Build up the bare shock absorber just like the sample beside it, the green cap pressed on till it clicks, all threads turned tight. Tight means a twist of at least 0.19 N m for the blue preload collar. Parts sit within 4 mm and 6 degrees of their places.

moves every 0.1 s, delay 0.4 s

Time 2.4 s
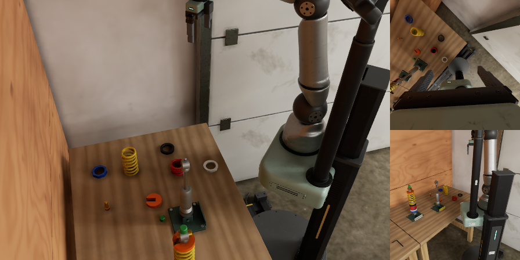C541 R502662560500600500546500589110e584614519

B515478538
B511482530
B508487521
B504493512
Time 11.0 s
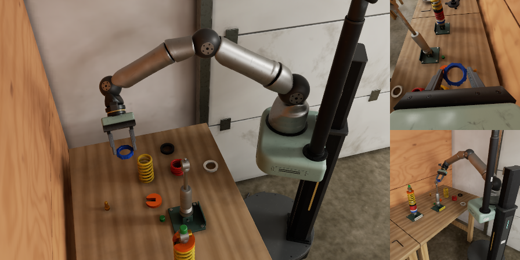C541 R442734486523571433406500467059e509659540

R535467479500490500500e521478488
R536469478500490500500
R536473478500489500500
R537480477500489500500
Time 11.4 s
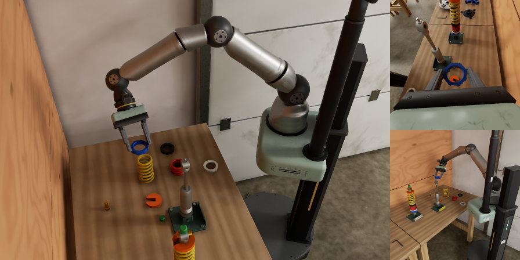C541 R457719477533571438412500453059e518647537

R538486477499490499500
R536492478499491499500
R533497480500492500500
R528501483500494500500
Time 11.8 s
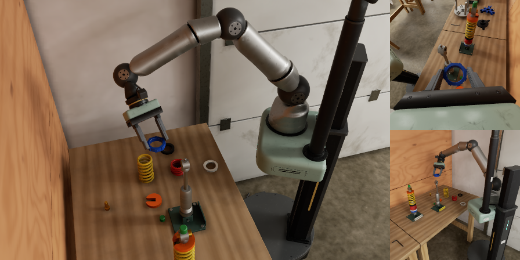C541 R473706467542571444420500440059e527638532

R523503486500495500500
R514502491500496500500
R509501494
hold
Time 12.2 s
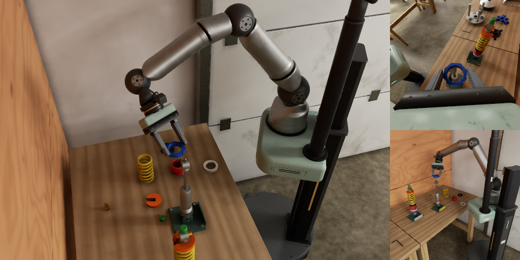C541 R488704458549571449429500430059e534633529

hold
hold
R500502501
R500505501
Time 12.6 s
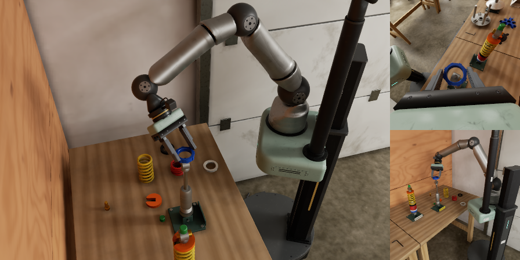C541 R494705454552571452432500427059e536632527

R500514501
R499524501500500499500
R499534501e489510495
R500542501e487512494
R501545500e484514495
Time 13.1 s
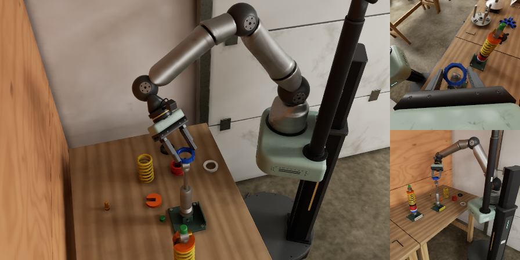C541 R494706454552571452432500427059e536632527

R499546500e482516496
R499546500e482518495
R500546500e482520495
R501546500e482522495
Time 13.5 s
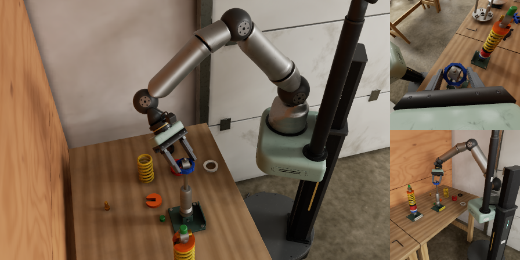C541 R494720454553570452432500427059e531636526

R500546500e482523495
R500544500e483524495
R500542500e484524495
R500535500e486521496
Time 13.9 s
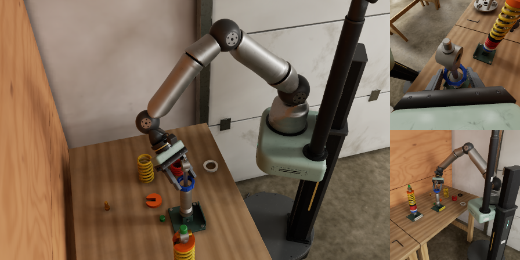C541 R494740454553570452432500427059e522644524

R500528500e489517497
R500518500e494511498
R500509500e497506499
R500503500e499502500
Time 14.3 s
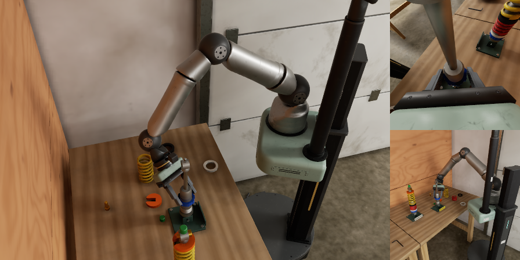C541 R494760454553570452432501427059e515655521

R500501500500500500500e500500499
hold
hold
R500501500500504500500
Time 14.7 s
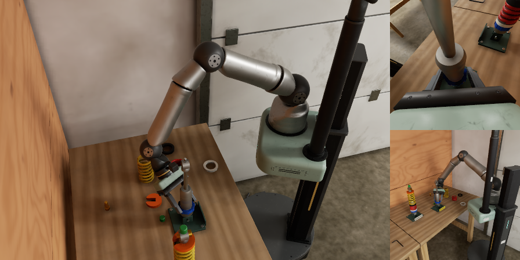C541 R494769454552570452432500427059e511661521

R500501500500508500500
R500501499500513500500
R499501499500517500500
R499501499500518500500
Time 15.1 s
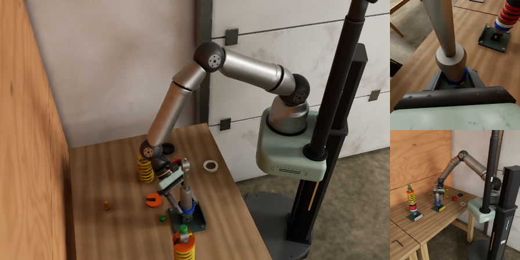C541 R494769454552570452432500427059e511661520

R499501499500518500500
R499501499500514500500
R499501500500510500510
R500501500500506500507
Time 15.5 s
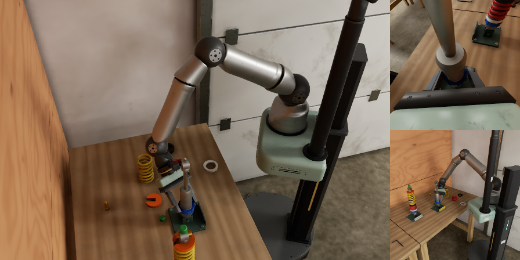C541 R494769454543570443420500440059e512657524

hold
hold
hold
R499501501497500499500
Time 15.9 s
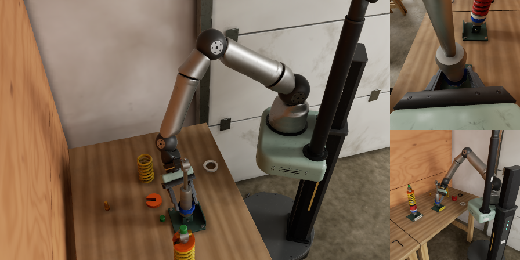C541 R494769454529570435409500459069e514654529

R499503502493500497500
R498504503489500495500e485521518
R498505503485500494500e483527522
R499504503484500493500e482532525
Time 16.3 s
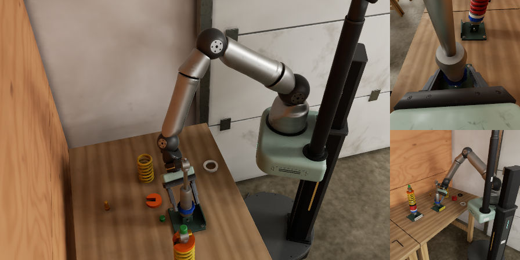C541 R494769454528570434408500461066e514654530

R499503502484500493500e483534524
R499502501487500495500
R499502500491500497500
R497500499495500498500
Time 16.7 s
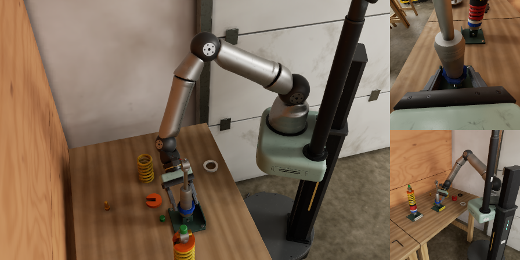C541 R493771455532557424408500461066e508662537

R497500495
R505500478
R513500463
R515500473
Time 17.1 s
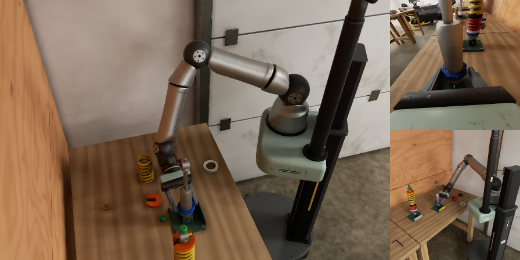C541 R493772456536539415408499461066e502674545

R511500496
R499499522
R486500536e503493516
R485500527
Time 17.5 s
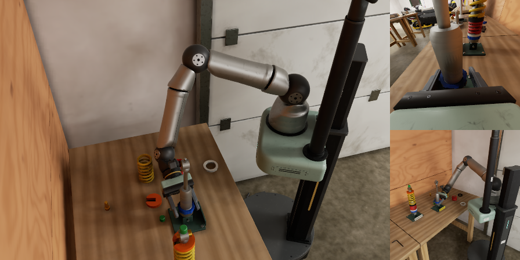C541 R496772448537537415408500460067e501676542

R489500503
R501500477
R513500463
R515500474
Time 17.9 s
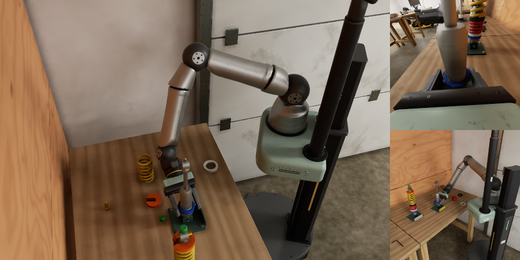C541 R495772453536537414408500461067e502675545

R511500497
R499499523
R487500536
R485500526
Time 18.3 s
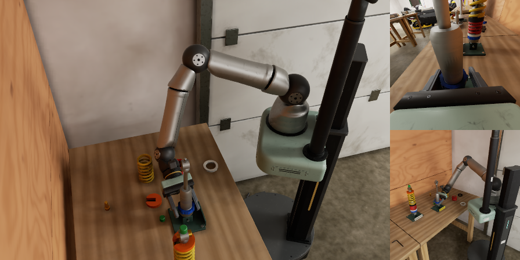C541 R495772447537537415408500460066e502676541

R489500503
R500500477e499501483
R513500464
R515500473
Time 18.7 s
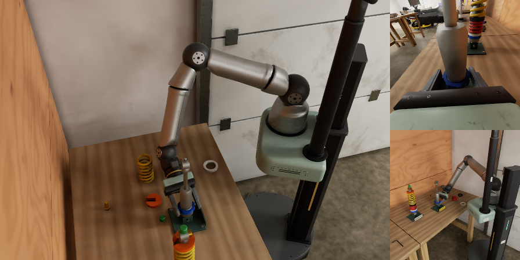C541 R495772454536537415408500461067e502675546

R511500496
R499499522
R487499536
R485500526
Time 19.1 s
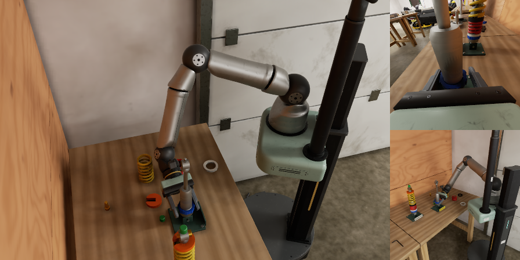C541 R496772448537537415408500460067e502676541

R488500504
R501500478
R513500464
R516500473e500500485
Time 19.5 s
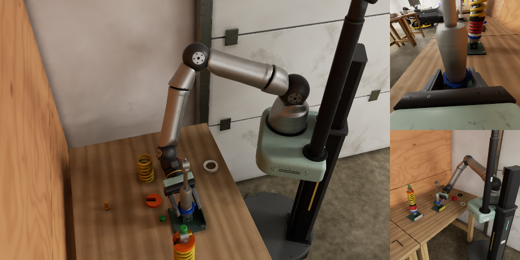C541 R495772453536537415408500461067e502675545

R511500496e501497498
R499500522e502495513
R486500537
R485500527
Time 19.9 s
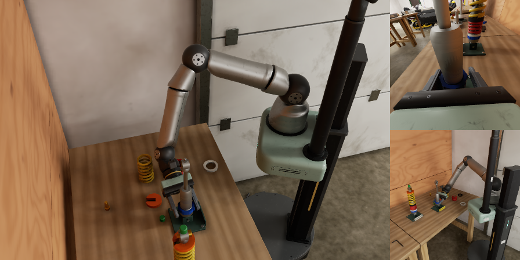C541 R496772448537537415408500460066e501676542

R489499503
R501500477
R514500464
R515500473
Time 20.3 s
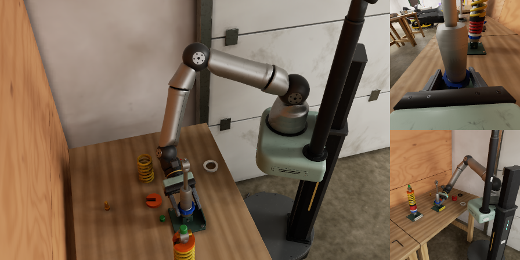C541 R495772454536537415408500461067e502675545

R511500496
R499500523
R487500537e503493517
R491500529
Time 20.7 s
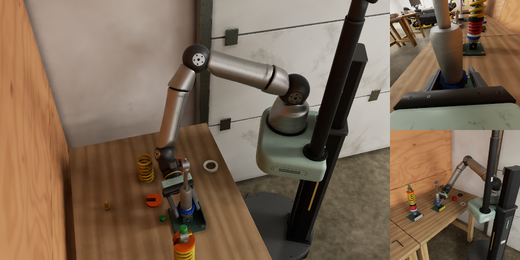C541 R496772448537537415408500460067e502676542

hold
hold
R503500502
R502500502
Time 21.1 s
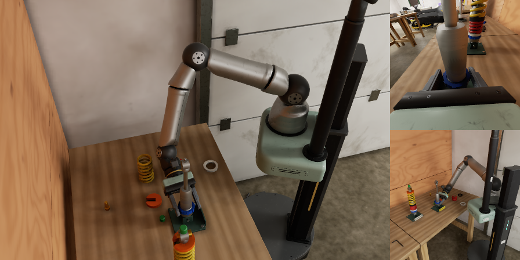C541 R495772454536537415408500461067e502675546

R497502499
R493504493
R501504477
R513502464
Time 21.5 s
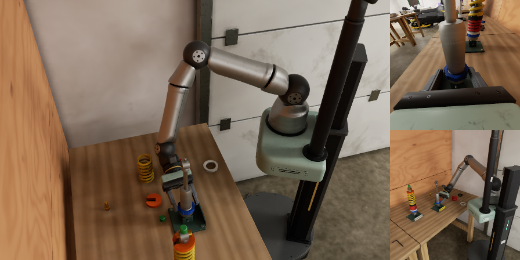C541 R494772456536537414408500461067e502674547

R515501473
R511500496
R499499522
R487500536
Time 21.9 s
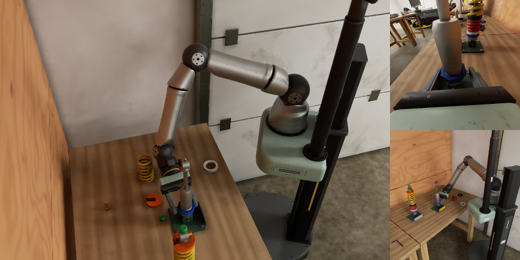C541 R493773452537537415408500460067e501677544

R485500527e501496509
R489500504e500499496
R501500476
R514500464
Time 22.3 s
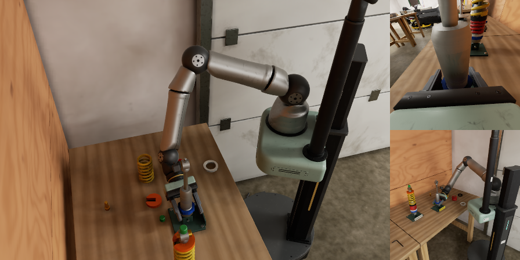C541 R497773449536537415408500461066e501677544

R515500473
R511500496
R499499523
R487499536
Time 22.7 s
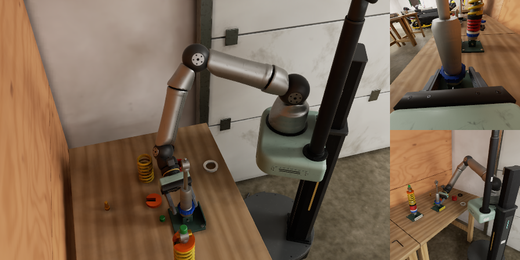C541 R494773452537537415408500460067e501677543

R485499526
R488500504
R501501478e499502484
R513500463
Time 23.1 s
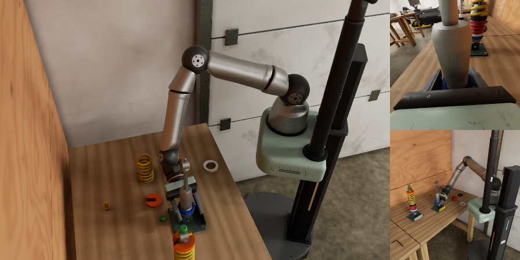C541 R497773449536537415408500461067e501677543

R515500473
R510500497
R499499523
R487499536
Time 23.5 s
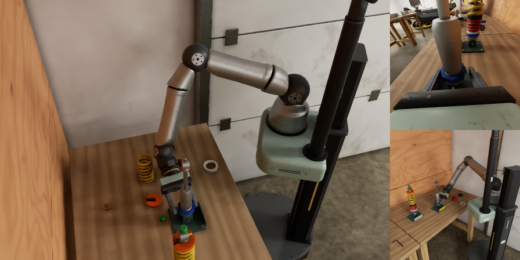C541 R494773452537537415408500460066e501677544

R485500526
R489500504
R501501477
R513500463
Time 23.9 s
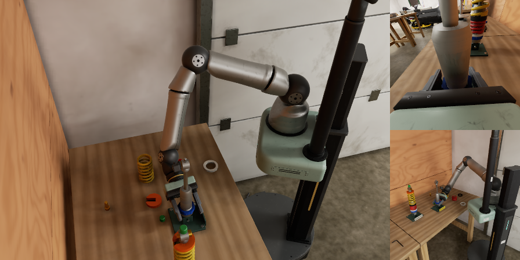C541 R497773449536537415408500461066e501676543

R515500474e500499486
R511500497e501496498
R499500522
R487500536
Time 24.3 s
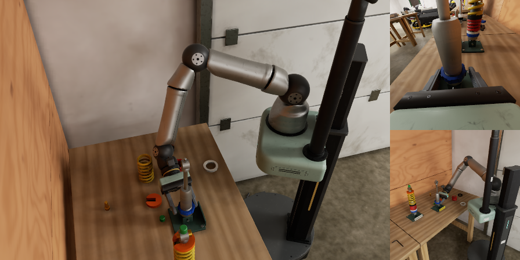C541 R494773452537537415408500460067e501677544

R485500526
R489500504
R500501478
R513500464
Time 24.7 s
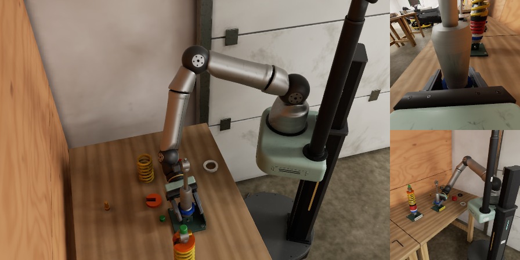C541 R497773449536537415408500461066e501676543

R511500474
R505501495
hold
hold
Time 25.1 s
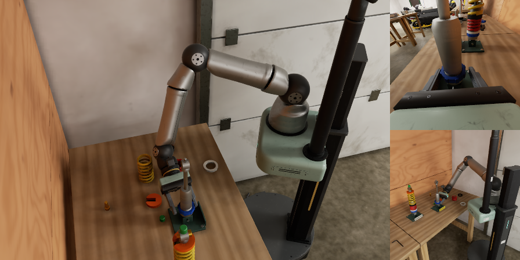C541 R493773452537537415408500460067e501677544

R500500500
R500500501500500500460
R500500501500500500460
R500500500500500500460
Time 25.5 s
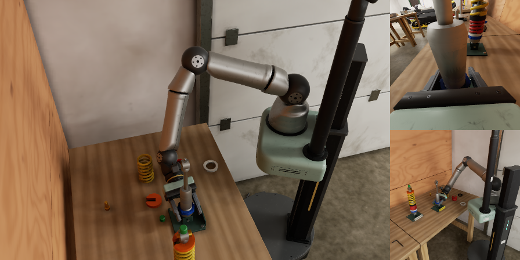C541 R497773447537537415408500461066e501678542

R500500500500500500490
R500500500500500500490
R499500500500502500490
R499500500500503500500
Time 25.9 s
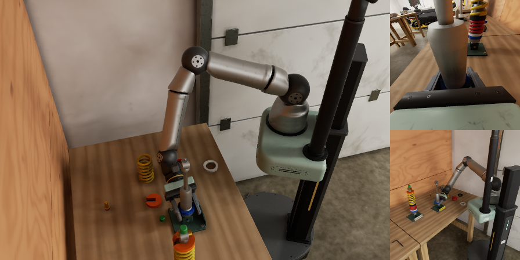C541 R497773447537537415408500461059e501678542

R499500499500504500500
R498500499500505500500
R498500500500505500500
hold
R499500500
hold
R499500500500503500521
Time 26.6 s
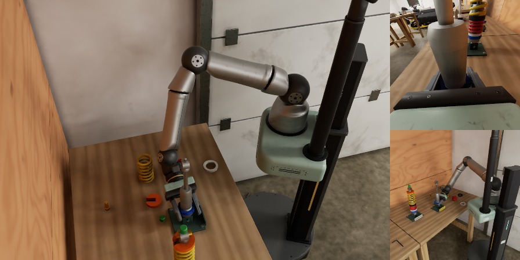C541 R497773447535537414407500462059e501678543

hold
hold
hold
hold
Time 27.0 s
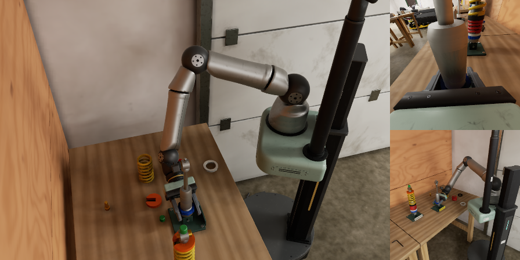C541 R496773447534537414407500463059e501677543

hold
R499496503
R497491508e504489502
R494482516
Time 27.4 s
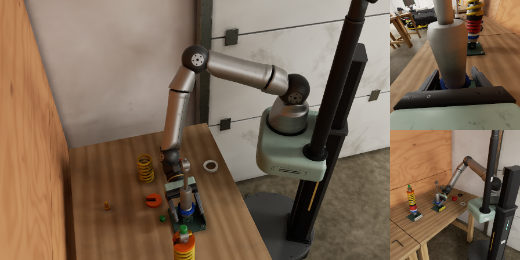C541 R496773447532537413406500465080e501677544

R492476523
R491470530501499500500
R492468534501498500500
R497472538502495501500
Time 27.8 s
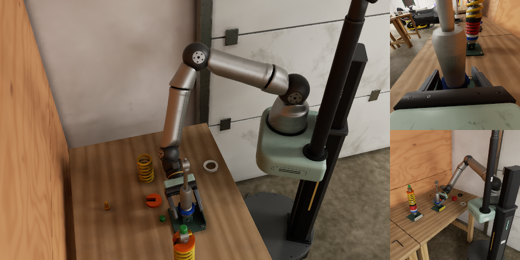C541 R495771449532537413406500465080e502675545

R504478542503493501500
R512486544504490502500e516476507
R518495546505488503500e514480504
R522504544506487503500
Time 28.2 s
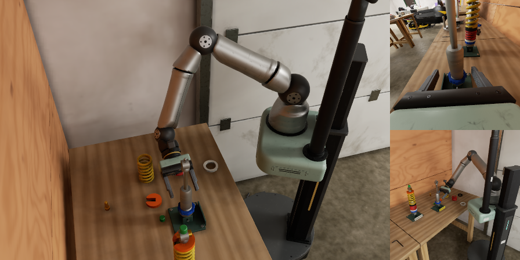C541 R492757463533539414407500464080e508663551

R523510544507487504500
R523517543507487505500
R522524540507487505500
R521530537507488506500
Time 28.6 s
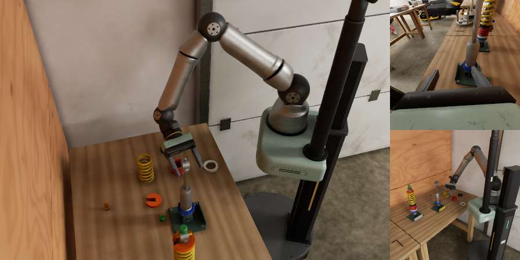C541 R498753483544546423413500450080e515652555

R520534535507489506500
R518535531507491506500e494508498
R515534527506492506500
R512528522505493505500e495509505
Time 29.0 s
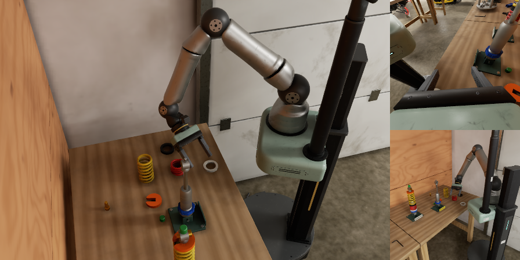C541 R508761501553557438424500435080e517649558

R510521517504495504500e497508511
R507514511503497503500e499506511
R503508506502498502500e499504508
R501504503e499502504
